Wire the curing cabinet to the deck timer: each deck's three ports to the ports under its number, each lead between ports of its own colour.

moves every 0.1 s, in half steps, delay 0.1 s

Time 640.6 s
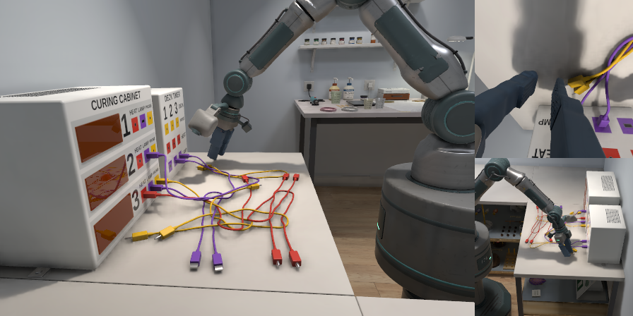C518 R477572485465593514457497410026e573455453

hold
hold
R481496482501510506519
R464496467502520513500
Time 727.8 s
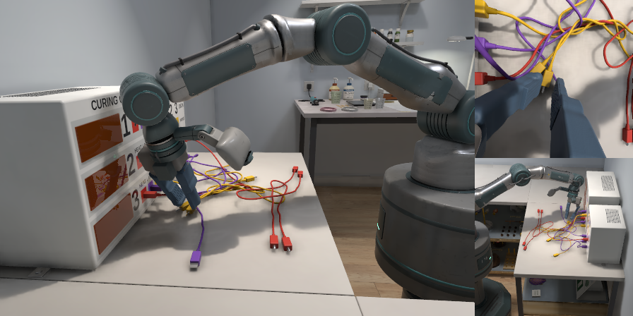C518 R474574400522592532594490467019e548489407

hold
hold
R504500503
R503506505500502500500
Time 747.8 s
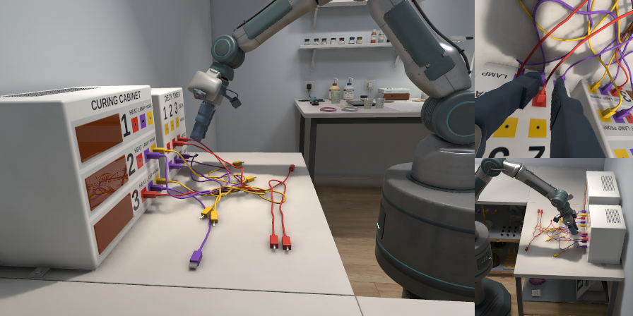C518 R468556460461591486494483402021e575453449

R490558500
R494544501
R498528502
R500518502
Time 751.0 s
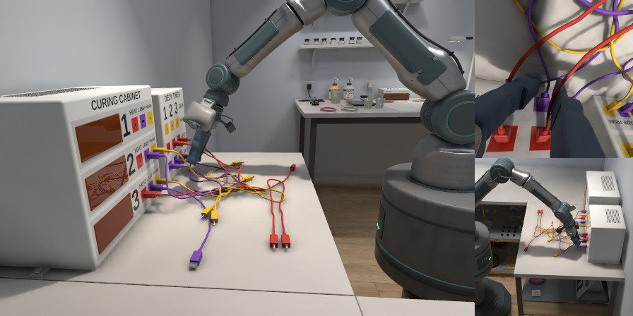C518 R464569461460591486494483402021e568459451

R513466496
R510460500
R508460500
R508460500
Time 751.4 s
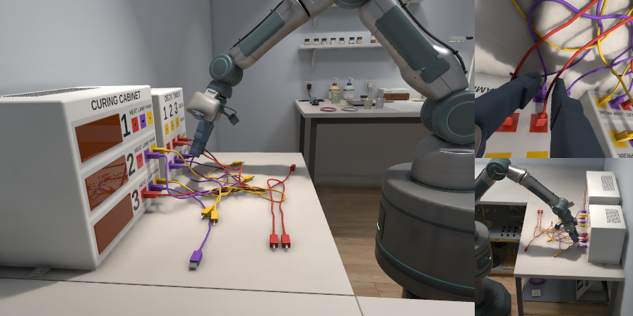C518 R467562460461591486494483402021e572455450

R508460500
R510460500
R510458500
R514460503
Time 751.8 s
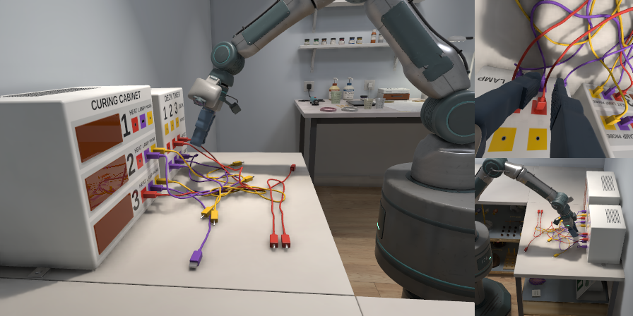C518 R468554460461591486494483402021e576452449

R517460507
R515464517
R511468529
R502482541
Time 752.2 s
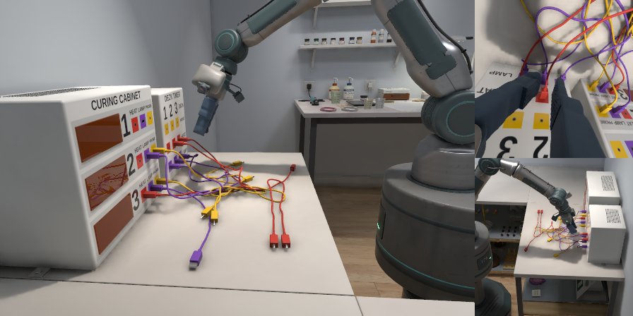C518 R471547464461591486494483402021e580449450

R497496546
R494512540
R497522528
R499538514
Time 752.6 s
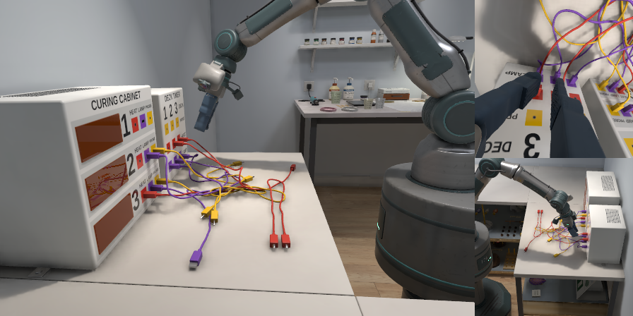C518 R470549472461591486494482402021e578452453

R499550506
R493558503
R489560502
R492550500
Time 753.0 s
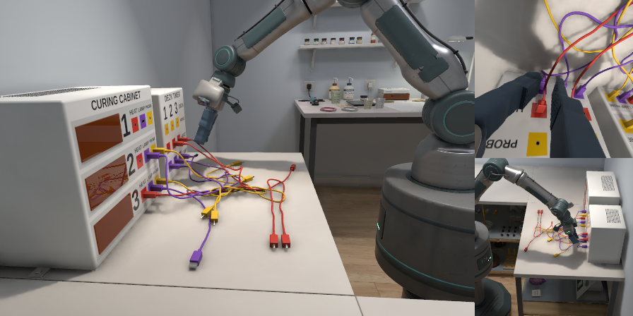C518 R468561473461591486494482402021e573456455

R496534499
R498520500
R500514500
R500512500
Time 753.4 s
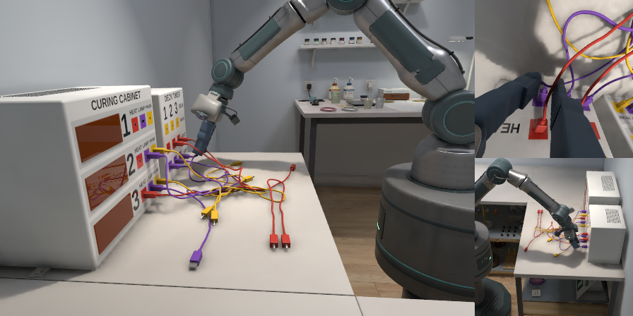C518 R467567473461591486494482402021e570459456

R500512500
hold
hold
R502496500
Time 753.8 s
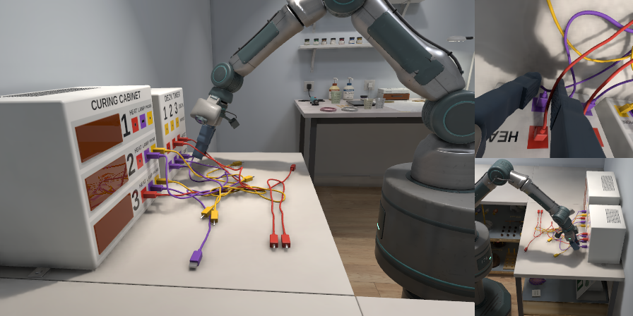C518 R466569473461591486494482402021e569460456

hold
R500498502
R495502503
R493504505
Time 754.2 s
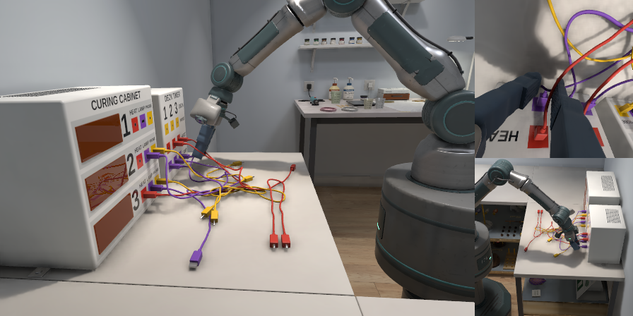C518 R466570473461591486494482402021e568460457

R493504507
R493502507
R493500505
R491498502
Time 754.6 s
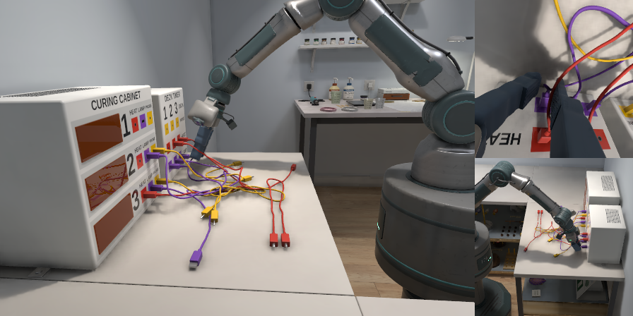C518 R464571474461591486494482402021e567462457

R487498502
R485496501
R484496501
R481496503
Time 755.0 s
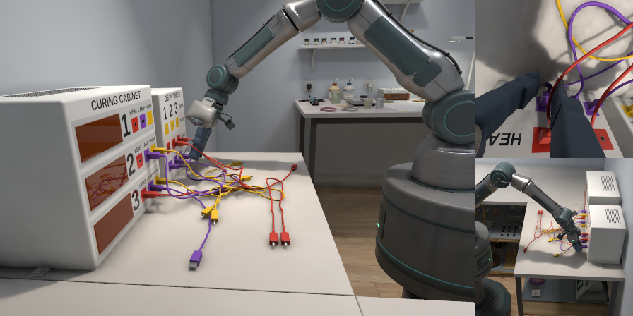C518 R463571474462591486494482402021e565464458

R481496503
R481496503502500502500
hold
hold
